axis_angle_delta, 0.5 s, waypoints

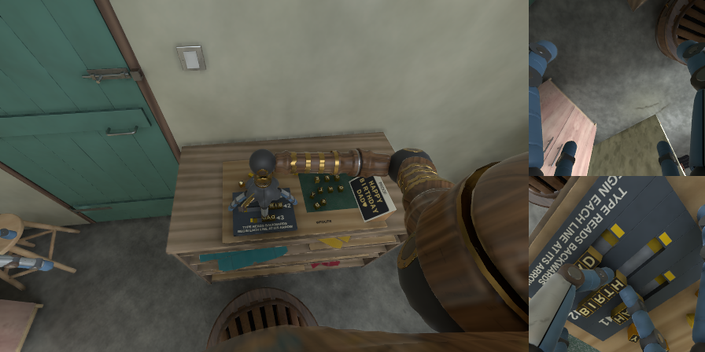R 497 -128 49, 0 0 -100, 98 -17 0, 19, tips 0 -19 180, 130 0 170, 0 19 180, -130 0 170. L 365 555 300, 0 0 -100, 0 -100 0, 195, tips 0 110 179, 110 0 179, 0 -110 179, -110 0 179. Base. Head -16 55. Camera 104 -18 847, 55 -16 -82, -28 -96 0

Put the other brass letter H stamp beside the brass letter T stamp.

right position: 0.1 -0.4 1.6; rotation: -0.03 0.03 1.00 0.8; gripper: 2.9; thumb: 0.0 -0.5 -0.1; index: 0.6 0.0 -0.4; middle: 0.0 0.5 0.0; ring: -0.6 0.0 -0.5
left position: 0.0 0.0 0.0; rotation: 0.72 -0.69 -0.04 0.1
base: 0.0 0.0 0.0
head: 0.1 0.0
